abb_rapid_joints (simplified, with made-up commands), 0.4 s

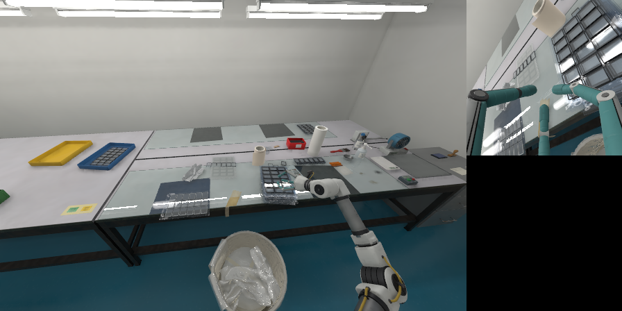R joints -45 74 91 82 -94 62 -11, 559 -773 271, 81 -24 -53, -51 16 -85, 28, tips 0 -20 200, 18 10 200, -18 10 199. Torso joints 163. Base. Head -45 35. Camera 266 -79 943, 58 -57 -57, -70 -71 -1
MoveAbsJ [-44.5,73.9,91.2,82.4,-93.6,61.7,-10.7], v10, fine, tool0;
g_MoveTo 27.7;
Set_thumb [0.0,-19.9,199.7];
Set_index [17.7,10.3,199.6];
Set_middle [-17.6,10.3,199.4];
Set_torso [162.8];
Set_base [0.0,0.0,0.0];
Set_head [-44.8,34.6];

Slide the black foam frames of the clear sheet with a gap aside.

MoveAbsJ [-44.5,73.9,91.3,82.4,-93.7,61.7,-10.6], v30, fine, tool0;
g_MoveTo 27.6;
Set_thumb [0.0,-19.9,199.8];
Set_index [17.7,10.4,199.5];
Set_middle [-17.8,10.5,199.4];
Set_base [-6.9,-2.8,-0.3];
